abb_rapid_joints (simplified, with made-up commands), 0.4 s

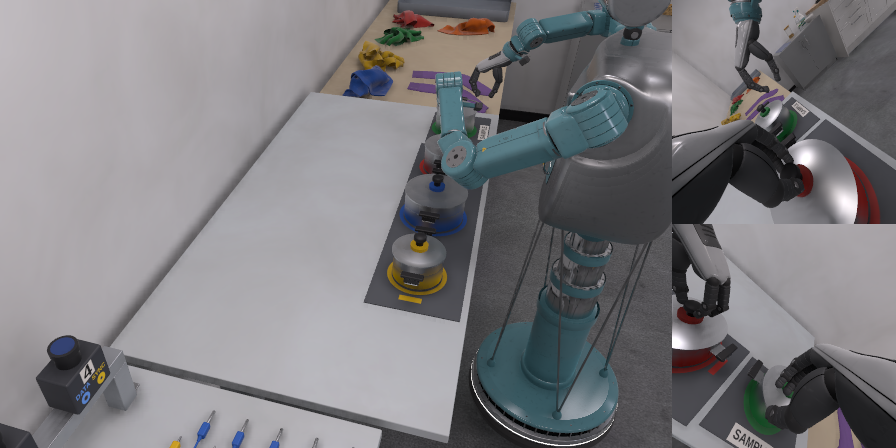R joints 76 77 -79 128 56 -60 48, 440 -299 1023, 0 0 -100, 98 17 0, 26, tips 15 26 124, 21 67 125, 4 67 125. L joints 56 6 -55 88 55 -75 -13, 456 -80 976, 0 -2 -100, -26 96 -2, 21, tips 18 -28 124, 22 -65 125, 4 -64 125. Torso joints 364. Base. Camera -59 1418 1796, 42 -68 -60, -85 -52 0
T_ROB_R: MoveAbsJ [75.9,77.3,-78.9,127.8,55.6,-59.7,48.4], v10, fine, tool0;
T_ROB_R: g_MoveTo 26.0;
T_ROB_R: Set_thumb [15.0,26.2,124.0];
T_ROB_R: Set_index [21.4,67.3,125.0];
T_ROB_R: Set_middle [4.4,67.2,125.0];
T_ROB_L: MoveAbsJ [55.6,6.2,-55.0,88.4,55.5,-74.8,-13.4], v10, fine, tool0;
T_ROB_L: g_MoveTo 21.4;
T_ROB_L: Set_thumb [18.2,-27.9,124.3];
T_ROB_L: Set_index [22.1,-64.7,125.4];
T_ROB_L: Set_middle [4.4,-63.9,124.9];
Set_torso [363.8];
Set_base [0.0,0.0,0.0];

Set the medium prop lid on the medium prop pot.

T_ROB_R: g_MoveTo 26.1;
T_ROB_R: Set_thumb [15.0,26.0,124.0];
T_ROB_R: Set_middle [4.5,66.6,125.1];
T_ROB_L: MoveAbsJ [55.4,6.3,-55.0,88.4,55.4,-74.6,-13.6], v10, fine, tool0;
T_ROB_L: g_MoveTo 27.6;
T_ROB_L: Set_thumb [18.3,-24.4,124.3];
T_ROB_L: Set_index [22.1,-67.3,124.8];
T_ROB_L: Set_middle [4.4,-67.8,124.9];
Set_base [0.0,-0.1,0.0];
